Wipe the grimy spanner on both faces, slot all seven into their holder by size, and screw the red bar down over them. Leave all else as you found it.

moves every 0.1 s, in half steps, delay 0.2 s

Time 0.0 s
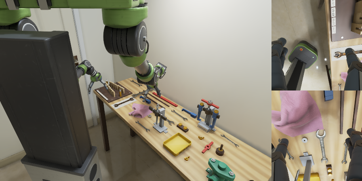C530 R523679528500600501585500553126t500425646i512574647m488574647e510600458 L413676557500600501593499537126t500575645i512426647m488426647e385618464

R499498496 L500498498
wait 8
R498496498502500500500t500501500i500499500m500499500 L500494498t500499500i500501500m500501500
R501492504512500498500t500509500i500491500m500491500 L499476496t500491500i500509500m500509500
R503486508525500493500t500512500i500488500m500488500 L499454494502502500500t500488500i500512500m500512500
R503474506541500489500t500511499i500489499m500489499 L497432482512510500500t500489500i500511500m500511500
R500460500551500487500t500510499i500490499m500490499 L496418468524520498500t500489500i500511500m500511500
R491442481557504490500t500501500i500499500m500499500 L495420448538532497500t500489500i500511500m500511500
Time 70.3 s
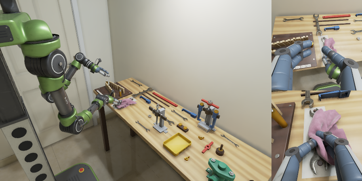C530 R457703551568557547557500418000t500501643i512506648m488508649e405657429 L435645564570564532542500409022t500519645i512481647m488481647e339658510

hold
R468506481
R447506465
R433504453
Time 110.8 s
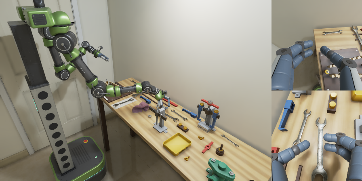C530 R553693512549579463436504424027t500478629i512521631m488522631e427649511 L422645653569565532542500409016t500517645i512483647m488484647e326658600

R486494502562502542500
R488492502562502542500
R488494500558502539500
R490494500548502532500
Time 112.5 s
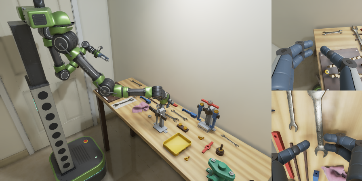C530 R550703514515598514429520432027t500478629i512521631m488522631e443640502 L422645653569565532542500409016t500517645i512483647m488484647e326658600

R496538499
R496522499
hold
hold
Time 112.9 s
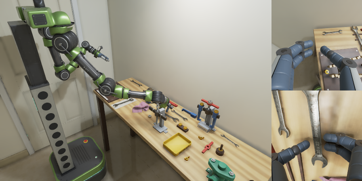C530 R549709514515598514429520432027t500478629i512521630m488522630e444639502 L422645653569565532542500409016t500517645i512483647m488484647e326658600

hold
R498500500t500504500i500497501m500497501 Lt500503500i500498500m500497500
R498498500t500505500i500496501m500496501
Ri500496501m500496501 Lt500503500i500498500
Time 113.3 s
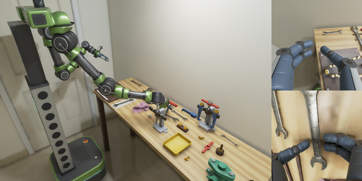C530 R549710514515598514429520432023t500479629i512519630m488520630e445639502 L422645653569565532542500409019t500518645i512483647m488482647e326658600

Rt500505500i500495500m500496500
Rt500505500i500495500m500495500
Rt500505500i500495500
Rt500505500i500495500m500496500
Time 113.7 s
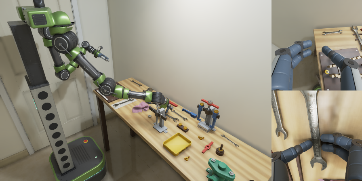C530 R549710514515598514429520432012t500485629i512514630m488514630e444639502 L422645653569565532542500409022t500520645i512481647m488481647e326658600

Rt500501500i500499500m500500501
Rt500505497i500496497m500496498
Rt500505496i500495497
R498498500t500507496i500493497m500494497
R498496500t500508496i500493497
R498494500t500508495
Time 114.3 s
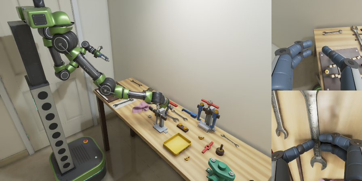C530 R549710514515598514429520432009t500487629i512513631m488513630e444639502 L422645653569565532542500409022t500520645i512481647m488481647e326658600

R498492500t500509495i500492496m500493497
R498486500
R498476500t500510494
R496460501
R496444501t500511493i500491496m500492496
R493416505502498500500
